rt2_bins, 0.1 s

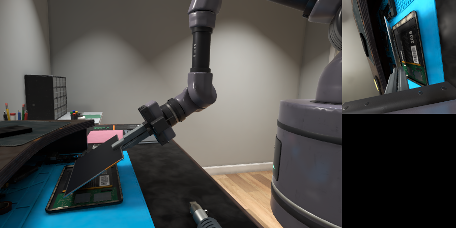R 520 182 852, 57 64 -52, -35 -39 -85, 1. Camera 132 582 1017, 50 -85 -14, -86 -51 3

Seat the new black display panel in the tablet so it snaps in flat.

0 130 129 126 127 127 128 255
